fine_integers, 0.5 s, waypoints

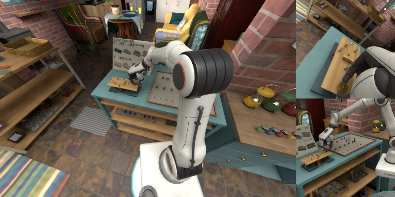R 618 183 94, 1 0 -100, 46 89 0, 15, tips 21 42 177, 22 94 178, 9 63 99, -14 58 88, -30 57 79. Base. Head -6 51. Camera 17 149 645, 62 -6 -78, -10 -100 0
61751,18296,9358,7426,30447,-8,1504,2074,4204,17675,2184,9404,17811,946,6272,9899,-1378,5823,8829,-3030,5741,7929,0,0,0,-998,8957

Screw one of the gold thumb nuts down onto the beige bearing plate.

61765,18283,9367,7600,30395,156,0,168,5388,17699,4012,8273,17829,939,6264,9902,-1384,5819,8798,-3051,5751,7848,0,-46,0,-1011,8954
